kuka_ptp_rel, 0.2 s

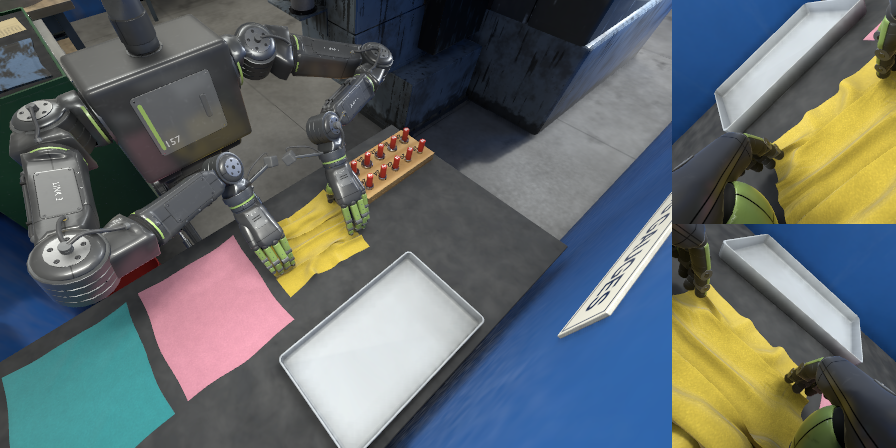R joints 88 14 -106 127 -135 94 -65, 358 13 33, 0 0 -100, 100 3 0, 96, tips 15 -11 123, 21 106 124, 5 102 126, -12 107 122, -28 104 102. L joints 53 66 -69 138 38 -73 64, 385 200 30, 0 -1 -100, -98 17 0, 96, tips 16 9 123, 22 -105 124, 4 -103 126, -13 -107 121, -28 -103 103. Torso joints 398. Base. Camera 754 -117 705, -44 35 -83, 64 77 -1

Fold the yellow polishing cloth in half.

R: PTP_REL {A1 0.98, A2 0.77, A3 0.91, A4 -0.22, A5 1.17, A6 -0.77, A7 -1.66}
R: SET_middle({middle_x -0.1, middle_y 1.4, middle_z 0.1})
L: PTP_REL {A1 1.13, A2 -0.23, A3 0.83, A4 -0.18, A5 1.80, A6 -0.77, A7 -0.65}
L: SET_thumb({thumb_x -0.1, thumb_y 1.0, thumb_z -0.4})
L: SET_middle({middle_x 0.0, middle_y -1.6, middle_z -0.3})
